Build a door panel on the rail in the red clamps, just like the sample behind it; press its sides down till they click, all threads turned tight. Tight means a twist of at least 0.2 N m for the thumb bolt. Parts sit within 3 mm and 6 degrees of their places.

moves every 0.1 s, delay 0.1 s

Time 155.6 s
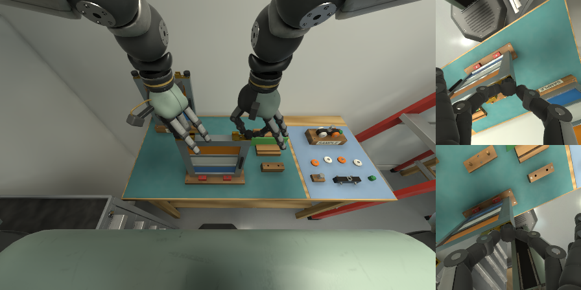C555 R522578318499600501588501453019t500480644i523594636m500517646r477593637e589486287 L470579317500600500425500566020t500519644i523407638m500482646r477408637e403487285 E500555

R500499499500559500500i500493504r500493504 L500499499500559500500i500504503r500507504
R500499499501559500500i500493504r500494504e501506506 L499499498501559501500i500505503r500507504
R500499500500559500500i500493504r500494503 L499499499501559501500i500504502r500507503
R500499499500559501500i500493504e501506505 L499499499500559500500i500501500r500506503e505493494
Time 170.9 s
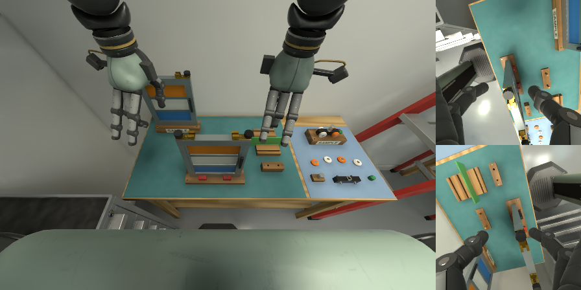C555 R538564323499600501477500403059t500461645i523601630m500538646r477603629e597481274 L454565322501600500536500593059t500539645i523398630m500462647r477399630e395484274 E500555

R513502503 L487502503
hold
hold
R500499498
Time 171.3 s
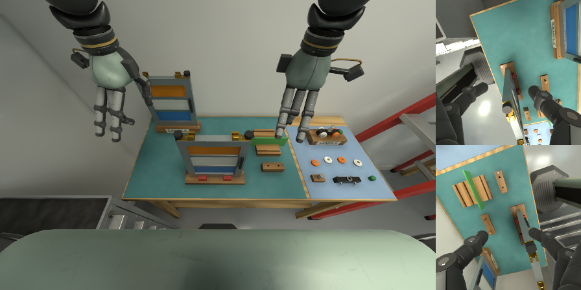C555 R545565325499600500477500403059t500461645i523602629m500538646r477603629e600483272 L447566324500600500536500593059t500539645i523397629m500462647r477398629e392486272 E500555

hold
hold
hold
hold
